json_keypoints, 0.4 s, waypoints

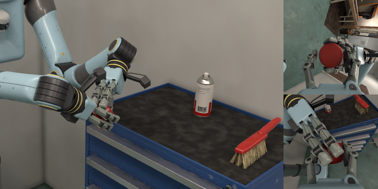R 613 59 176, -16 83 -53, 95 0 -30, 63. L 619 46 177, 43 -72 -54, 26 -47 84, 78. Camera 1443 -688 677, -63 68 -37, 72 70 6
{"right": {"points": [633.0, -40.4, 239.1, 573.6, 59.5, 188.0, 653.2, 59.4, 163.2]}, "left": {"points": [566.6, 132.3, 241.8, 631.1, 22.4, 218.4, 606.0, 68.7, 136.0]}}

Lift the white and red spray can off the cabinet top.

{"right": {"points": [632.6, -40.2, 239.2, 578.1, 59.8, 186.5, 648.3, 59.6, 164.7]}, "left": {"points": [562.2, 140.4, 248.2, 627.4, 29.0, 227.5, 600.8, 78.2, 139.8]}}
